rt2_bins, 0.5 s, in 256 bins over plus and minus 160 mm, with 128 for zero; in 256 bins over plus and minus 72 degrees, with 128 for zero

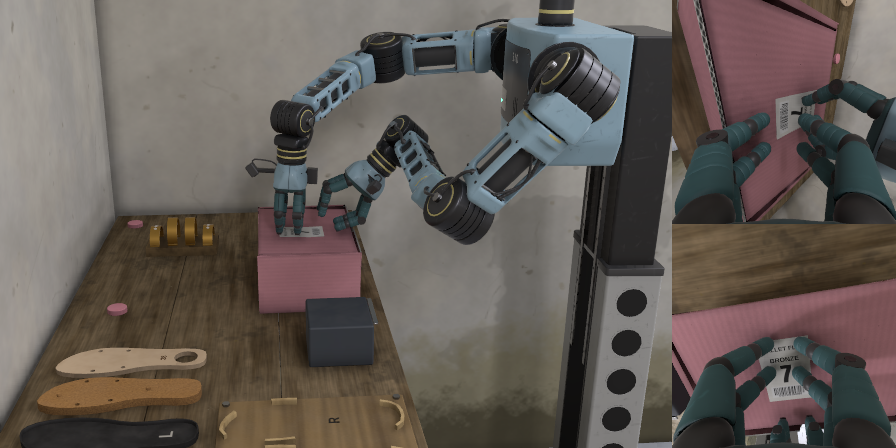R 536 -82 134, 5 0 -100, -6 -100 -1, 20, tips 18 -18 131, 19 18 131, -19 17 131, -19 -17 131. L 450 -91 151, 68 5 -73, 73 5 68, 28, tips 18 22 131, 19 -22 131, -19 -22 131, -19 23 131. Base. Camera 458 1461 677, -1 -94 -33, -100 1 0

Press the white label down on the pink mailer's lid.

0 128 128 128 128 128 128 209 128 128 128 128 128 128 128 129 128 128 127 128 115 156 158 127 135 128 190 128 128 128 128 128 128 128 128 128 128 128 128 128 128 128
